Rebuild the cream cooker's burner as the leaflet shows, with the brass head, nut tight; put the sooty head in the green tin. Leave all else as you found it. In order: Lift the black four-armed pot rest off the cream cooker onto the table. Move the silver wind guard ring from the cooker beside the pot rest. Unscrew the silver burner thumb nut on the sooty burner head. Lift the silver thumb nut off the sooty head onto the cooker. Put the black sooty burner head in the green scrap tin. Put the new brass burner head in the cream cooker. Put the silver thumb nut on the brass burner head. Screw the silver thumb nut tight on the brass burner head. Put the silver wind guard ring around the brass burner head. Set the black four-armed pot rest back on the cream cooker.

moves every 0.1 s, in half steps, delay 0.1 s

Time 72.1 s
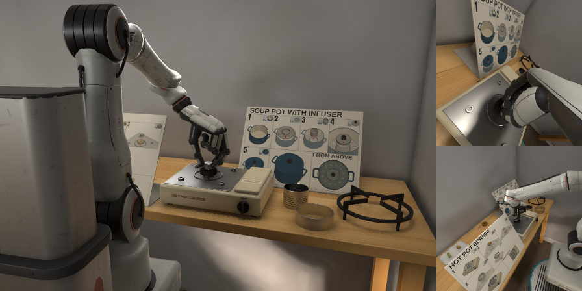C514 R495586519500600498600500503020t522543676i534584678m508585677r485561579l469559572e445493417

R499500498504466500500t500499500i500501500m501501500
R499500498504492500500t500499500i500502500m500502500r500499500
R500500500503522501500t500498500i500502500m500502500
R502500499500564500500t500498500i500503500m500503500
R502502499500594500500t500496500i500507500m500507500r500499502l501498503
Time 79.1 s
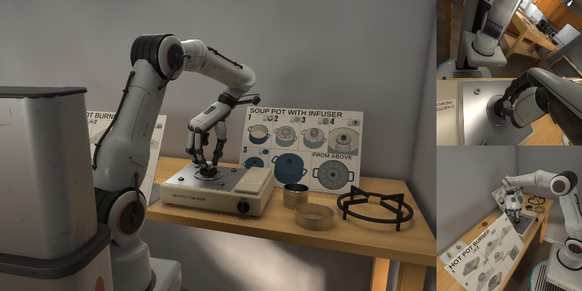C514 R494586519500600500413500450020t521544676i534585678m509585678r486557588l470557579e467503453

R501498497500408500500r500501496l500501497
R502500499499398498500
R500500500498392497500r499501496l500501497
R500500500498392497500
R502500499498392497500
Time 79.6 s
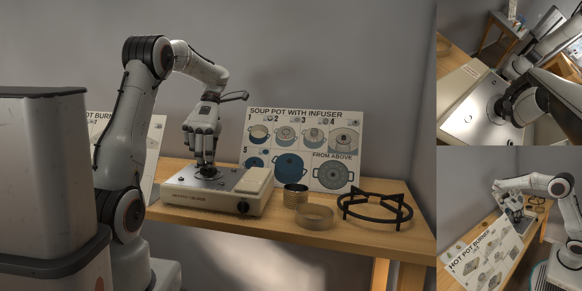C514 R494586519499600501480501402020t521544676i534585678m508584678r486558582l470558575e460503456

R502500499499392498500r500502498l500501498
R502500499501392497500
R500500500501392497500
R500500500501394497500
R500500500502394499500
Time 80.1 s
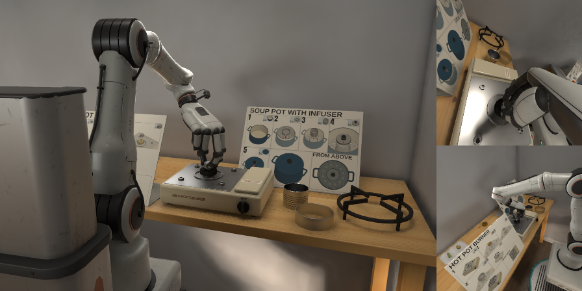C514 R495586519499600500574500433020t521544676i534584678m508584678r486560579l469560572e449496439

R499500498503396498500
R499500498504396500500
R499498498504414500500
R499498498503440498500
R500498500503468498500
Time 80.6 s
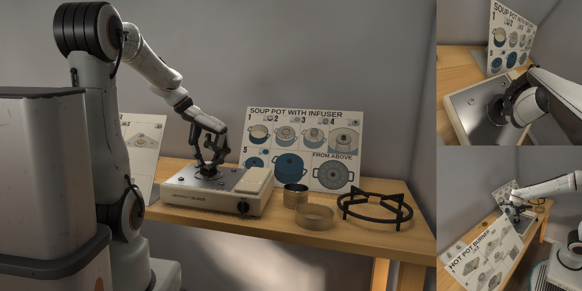C514 R495586519500600499598501521020t521544676i534584678m508584678r486560579l469560572e444493411

R500498500503488501500
hold
hold
Rt501514497i498492498r499501500
R500498500t502516496i498491497m500493497
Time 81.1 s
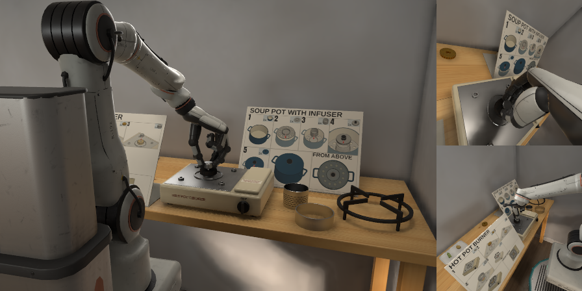C514 R494586519500600500593500536020t521544676i534584678m508584678r486560579l469560572e442493406

R500496500t502517496
R500492500
R500490500
R502488499
R502488499
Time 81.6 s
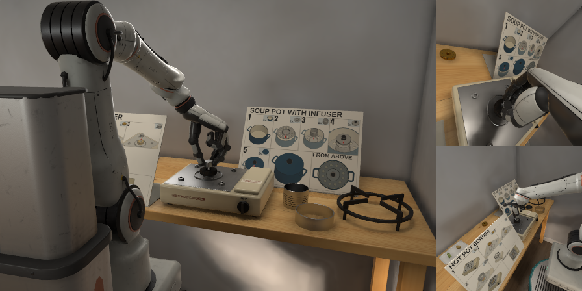C514 R494584519500600500593500536019t521544677i534584678m508584678r485561579l469560572e442493406

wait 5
R500500500
hold
hold
hold
R511490498500502500500
R523482496500506500500
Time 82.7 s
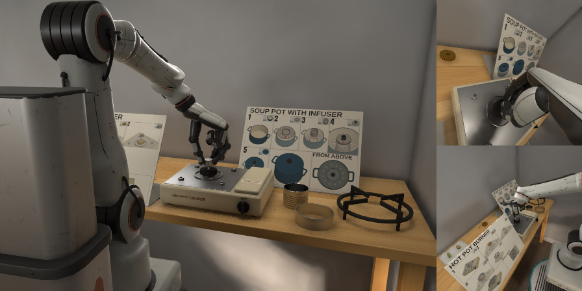C514 R494583519500600500593500536019t521544677i534584678m508584678r485561579l469560572e442493405

R547480493500512500500
R572484488500520500500
R589494489500524500500
R596506490500524500500
R597518491499524498500
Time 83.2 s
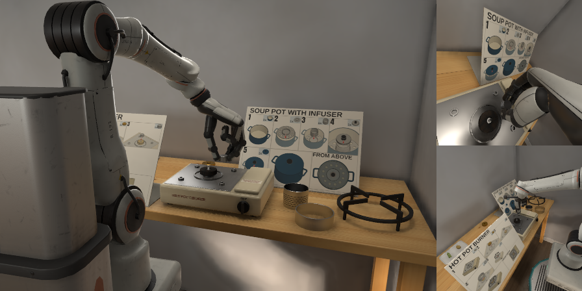C514 R509579517499600500597501522019t521544677i534584678m508584678r485561579l469560572e442493411

R591524493501522497500
R580524494500520496500
R564520495500516496500
R542520496501510497500
R522518498501504497500
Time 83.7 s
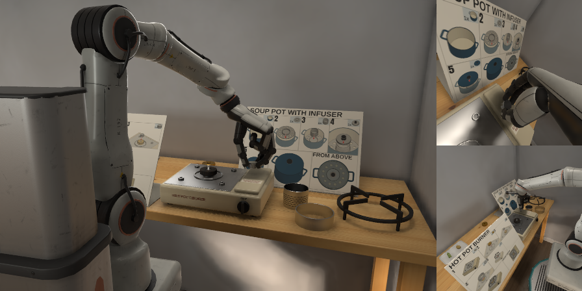C514 R532585515499600500600501504019t521544677i534584678m508584678r485561579l469560572e449493423

R509512499
hold
hold
hold
hold
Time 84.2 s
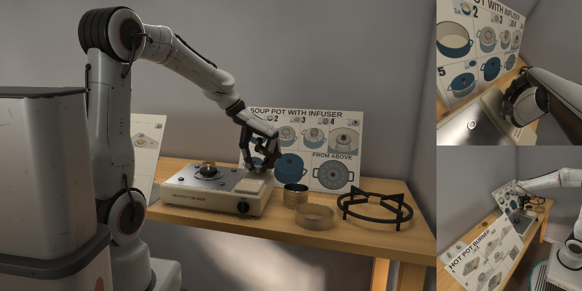C514 R535588515500600500600500502019t521544677i534584678m508584678r485561579l469560572e450493425

hold
R499502498
R497506499500502500500
R500508500
R500506500
R499504498
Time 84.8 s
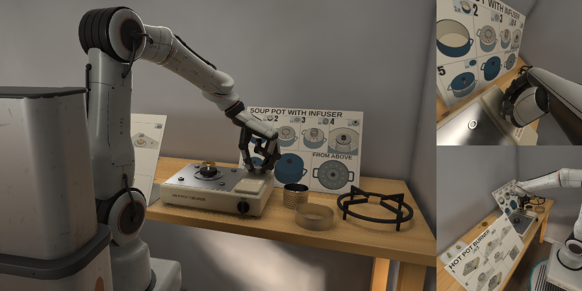C514 R535589515500600500600500501019t521544677i534584678m508584678r485561579l469560572e450493426

R499504498
R499504498
R499498498
hold
hold
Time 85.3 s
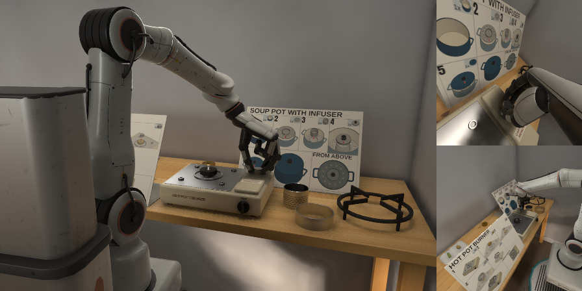C514 R535590515500600500600500501019t521544677i534584678m508584678r485561579l469560572e450493426

hold
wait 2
Rt501515495m500494497
R500498500t500507498i499496499m500497499
Rt500499500i500501500m500501500
hold
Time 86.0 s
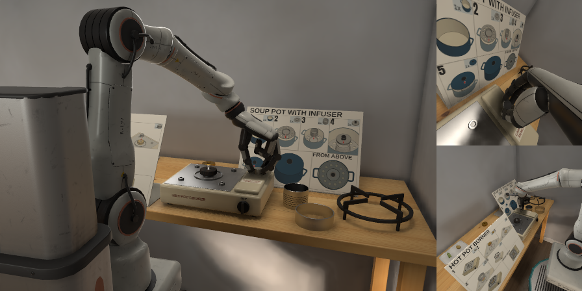C514 R535589515500600500600500501020t520543676i534585678m508584678r485561579l469560572e450493426

R499494498t500499500i500502500m500502500
R499488498i500500499m500500499
R499478498t500499500i500502500m500502500
R499470498500496500500t501493500i500509500m500509500r500498503l501498503
R491460501500480500500t501487500i500514501m500514501r500499505l500498505
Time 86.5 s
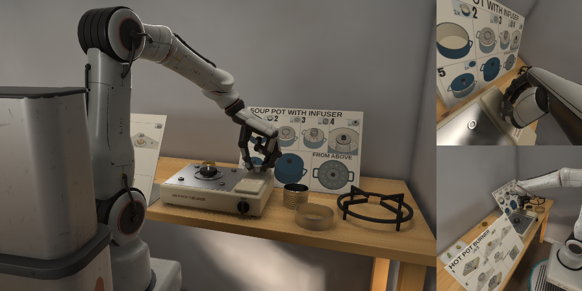C514 R535586515500600500600500501025t520541677i534588678m508587678r485561579l469560572e450493425

R481456504500464500500t501484500i500517500m500517500r501496507l501497508
R473452505502450499500t500484500i500517500m500517500r500498508l501498506
R468452505502442499500t500489500i500513500m501514500r500499506l500500504
R468454505502442499500r500501505l500500502
R466462506501446502500r500500503l501500502
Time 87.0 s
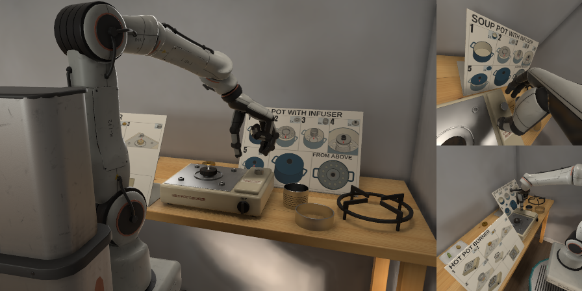C514 R528574517501600500591499542071t521520677i534612678m509612678r486557590l469556581e444493415

R464466505501448502500m500501500r500500503l501499503
R460470507501448502500
R458476508503450501500
R455482510503452501500
R451486508501450502500
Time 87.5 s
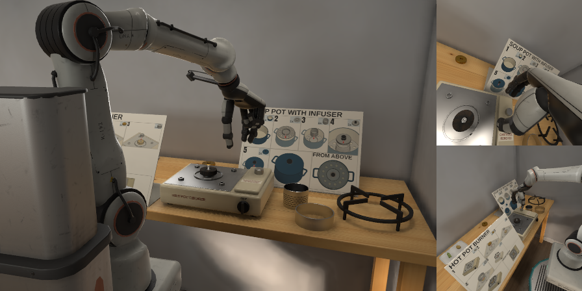C514 R518567519502600500561499580074t521518677i534613678m509614678r486557594l469556584e439493409

R451492508500448504500
R455498506502448503500
R458504504502448503500
R462510502499446503500
R467514499499444503500
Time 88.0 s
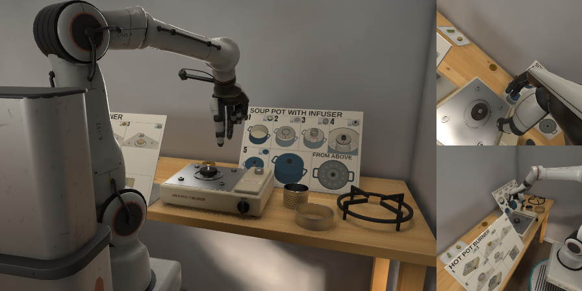C514 R505566521502600500515500599074t521518677i534613678m509614678r486557594l469556584e438493408

R471518498500440504500
R475520496500438504500
R477526497499436503500
R479528496499434503500
R484532496498432504500
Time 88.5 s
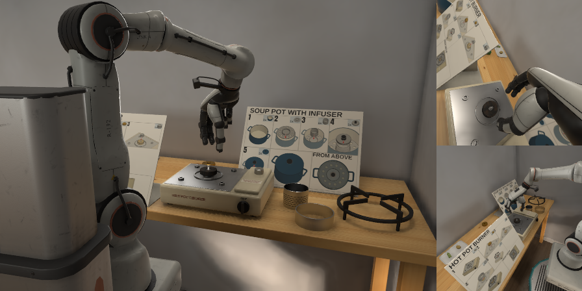C514 R498571521502600501458500591074t521518677i534613678m509614678r486557594l469556584e444493417

R487534494498434504500
R490532494498440504500
R490528494497446502500
R492524495497458502500
R495520496497472502500
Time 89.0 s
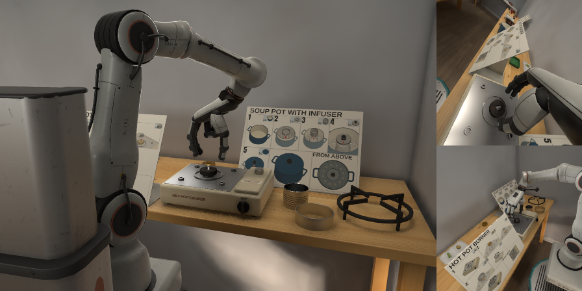C514 R495579520501600501416501554074t521518677i534614678m509614678r486557594l469556584e456494429

R498512497497486502500
hold
hold
hold
hold
R499518498
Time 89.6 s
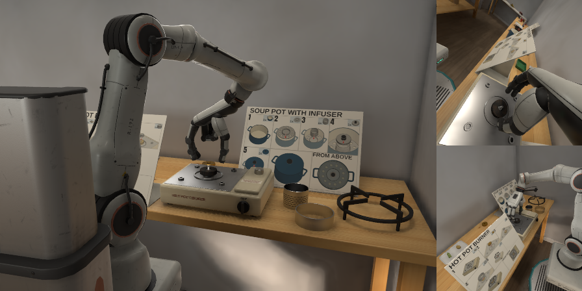C514 R494581519500600500411500546074t521518677i534613678m509614678r486557594l469556584e459495433

R498536497t500503500i500497500m500497500
R497544495501500502500t500509500i500491500m500491500
R499540494t500512500i500487500m500488500
R500526496t500511500i500487500m500488500
R499510498t500510500i500487500m500488500
